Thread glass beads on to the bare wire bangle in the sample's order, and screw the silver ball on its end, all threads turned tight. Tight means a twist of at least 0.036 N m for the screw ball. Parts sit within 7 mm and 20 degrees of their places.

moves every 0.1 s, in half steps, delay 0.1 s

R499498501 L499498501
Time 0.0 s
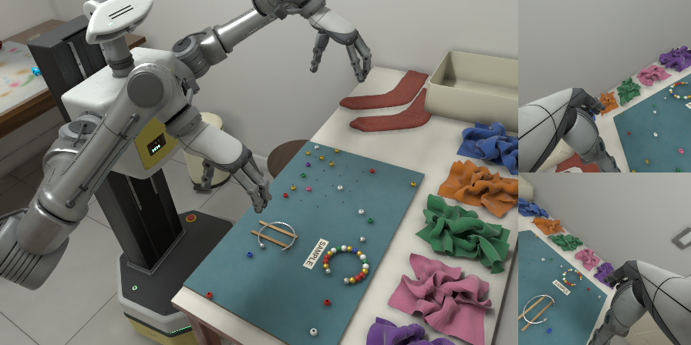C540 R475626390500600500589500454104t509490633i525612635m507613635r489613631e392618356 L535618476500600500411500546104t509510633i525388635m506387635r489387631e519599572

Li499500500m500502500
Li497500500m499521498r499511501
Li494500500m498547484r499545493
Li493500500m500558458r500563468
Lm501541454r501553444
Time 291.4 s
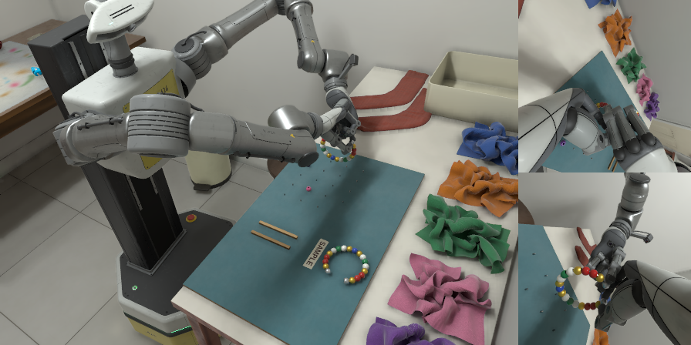C540 R544665467566575493540473587002t517536623i519563625m507547580r489543571e446592396 L535661473455507411446419521001t517461634i517437635m507451568r489453560e510609602

R497498500533536497500t501509497i501494496m500500496r500500497 Lt507485495
R496498501543550496500t501508497r500500497e512466546 Lt507485495
R496498501544552495500t500508498i501493497m500500497r500500497 Lt507485495
R497498497531538496500t500507498m500500497r500500497 Lt507485495
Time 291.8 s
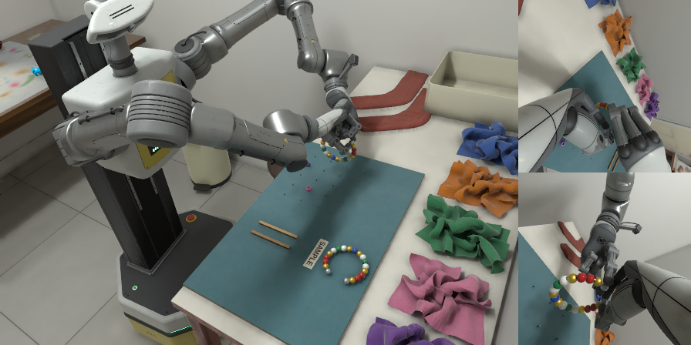C540 R544665467565576494560454566000t518538622i519563623m507547576r489543568e448587403 L535661474455507411446419521002t517462634i517437635m507451568r489453560e510609602

R496500496513520496500t500507498m500500497r500500497 Lt507485495
R497498497503506497500t500507498m500500497r500501497e507498510 Lt507485495
R497498500t500507498m500500497r500501497 Lt507485495
Lt507485495
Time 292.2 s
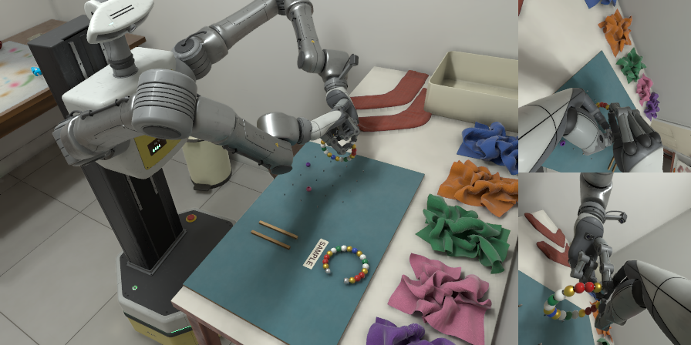C540 R544665467566575493566447552000t518539622i519563624m507547572r489544564e449586404 L535661473455507411446419521002t517462634i517437635m507451568r489453560e510609602

Rt500507498m500500497r500501497 Lt507485495
Lt507485495
R497498500506506500500t500507498m500501498r500501498 Lt507485495
R497498500523526498500t500507498r500502499 Lt507485495
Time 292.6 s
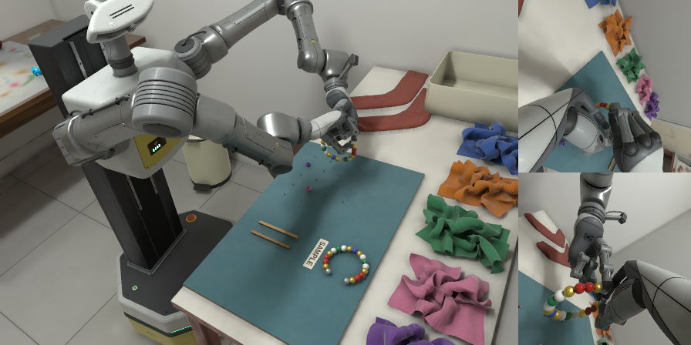C540 R544665467565575493567446551000t518539622i519563624m507547569r489545561e449586405 L535661473455507411446419521002t517462634i517437635m507451568r489453560e510609602

R497498500538544495500t500507498m500501499e522518521 Lt507485495
R497500500544552495500t500507498 Lt507485495
R497500500538548495500t500507498 Lt507485495
R496498498521530497500t500507498 Lt507485495
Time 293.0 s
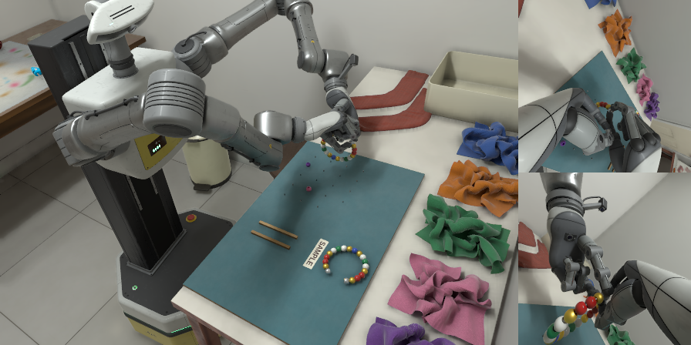C540 R544665467565576494576435510001t518539622i519563624m507548568r489547560e453590408 L535661474455507411445419521001t517462634i517437635m507451568r489453560e510609602

Rt500507498 Lt507485495
R497498500501502499500t500507498 Lt507485495
Rt500506498 Lt507485495
Rt500504499i501495498 Lt507485495
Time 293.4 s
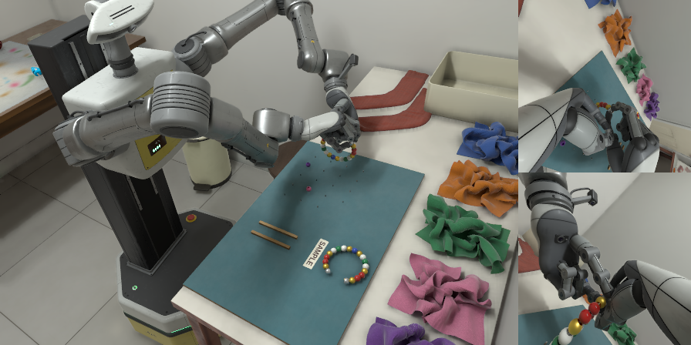C540 R544665467565575493576435504001t518539622i519563624m507548568r489547560e454591409 L535661473455507411445419521002t517462634i517437635m507451568r489453560e510609602

R499498499501500499500t500501500i500499500e503500503 Lt507485495
R499496499501502499500t500499500i500501500 Lt507485495
R497496500503502500500 Lt507485495
R497498500496494501500t500499500i500501500 Lt507485495
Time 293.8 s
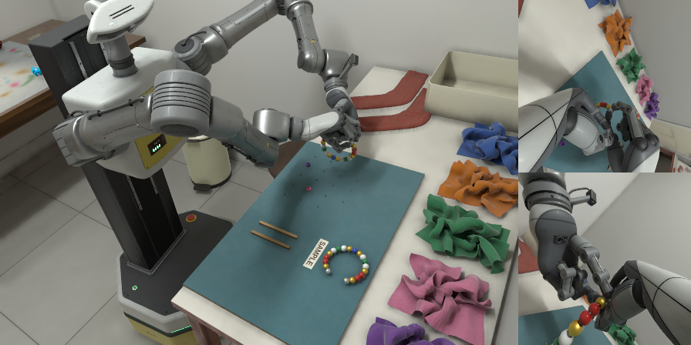C540 R544665467565575493576435503003t517537622i519564624m507548568r489547560e454591410 L535661473455507411446419521002t517462634i517437635m507451568r489453560e510609602

R499498499474468502500i500501500 Lt507485495
R499496501452444503500t499496500i499504500e476480479 Lt507485495
R497498500442434504500 Lt507485495
R497498500440430506500t500496500e473490468 Lt507485495
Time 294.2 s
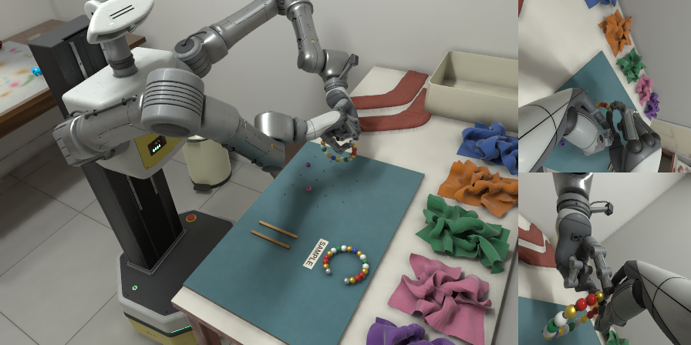C540 R544665467566575493569443544008t517534622i518568624m507548568r489547560e450587406 L535661473455507411445419521002t517462634i517437635m507451568r489453560e510609602

R497500500442430507500t500499500m500500501 Lt507485495
R497498497447440507500m500499506r500498505 Lt507485495
R497498494469464504500 Lt507485495
Rm500500507r500499506 Lt507485495
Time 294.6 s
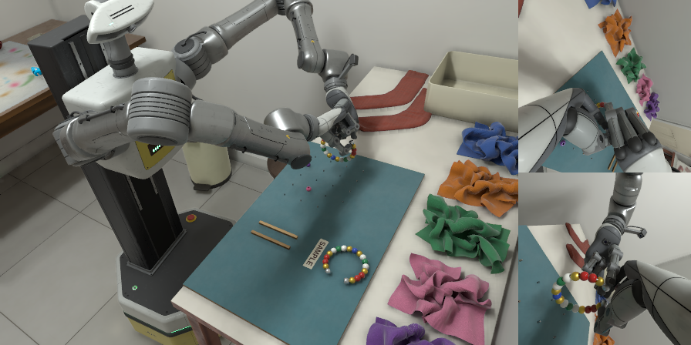C540 R544665467566575493545468583009t517533622i518569624m507547573r489545564e447589399 L535661473455507411446419521002t517462634i517437635m507451568r489453560e510609602

R497498500m500500506r500499506 Lt507485495
Rm500500502r500499505 Lt507485495
R497498500m500500502r500499504 Lt507485495
Ri500498499m500500503r500499502 Lt507485495
